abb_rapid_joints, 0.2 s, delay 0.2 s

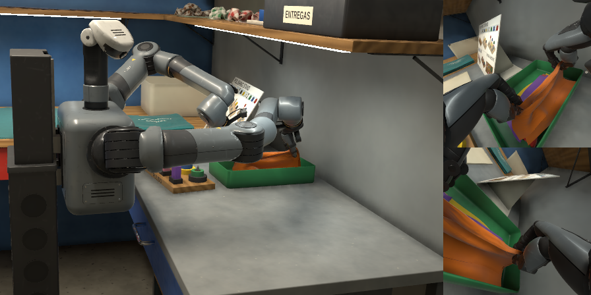R joints 89 23 -68 66 85 -47 -21, 708 145 93, 35 5 -93, 23 96 14, 0, tips 13 39 122, 24 50 125, 6 58 121, -14 43 56. L joints 117 69 -103 118 -108 86 -37, 530 155 84, 37 -14 -92, -43 -90 -3, 0, tips 12 -44 121, 24 -53 126, 6 -61 121, -14 -43 56. Torso joints 458. Base. Camera -148 -1466 549, 34 91 -24, 94 -34 5
T_ROB_R: MoveAbsJ [89.3,23.3,-67.5,65.8,85.0,-46.7,-20.8], vmax, fine, tool0;
T_ROB_R: g_MoveTo 0.0;
T_ROB_R: Set_thumb [13.3,39.4,121.5];
T_ROB_R: Set_index [23.7,50.3,124.9];
T_ROB_R: Set_middle [5.6,58.0,120.8];
T_ROB_R: Set_ring [-13.5,42.6,56.1];
T_ROB_L: MoveAbsJ [117.1,68.8,-103.5,118.0,-107.6,86.1,-36.6], vmax, fine, tool0;
T_ROB_L: g_MoveTo 0.0;
T_ROB_L: Set_thumb [12.0,-44.5,121.3];
T_ROB_L: Set_index [23.9,-52.5,125.6];
T_ROB_L: Set_middle [5.6,-61.1,121.0];
T_ROB_L: Set_ring [-13.5,-42.6,56.2];
Set_torso [458.4];
Set_base [0.0,0.0,0.0];

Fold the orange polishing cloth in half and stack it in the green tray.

T_ROB_R: MoveAbsJ [89.5,23.7,-67.2,66.4,85.1,-47.1,-20.6], vmax, fine, tool0;
T_ROB_R: Set_thumb [20.3,64.9,109.8];
T_ROB_R: Set_index [21.7,31.2,115.9];
T_ROB_R: Set_middle [5.6,54.9,119.6];
T_ROB_R: Set_ring [-13.4,42.5,56.2];
T_ROB_L: MoveAbsJ [117.2,68.5,-103.3,117.8,-107.4,86.3,-36.6], vmax, fine, tool0;
T_ROB_L: Set_thumb [20.7,-69.9,108.6];
T_ROB_L: Set_index [22.1,-30.8,115.8];
T_ROB_L: Set_middle [5.6,-58.2,119.8];
T_ROB_L: Set_ring [-13.4,-42.1,56.7];
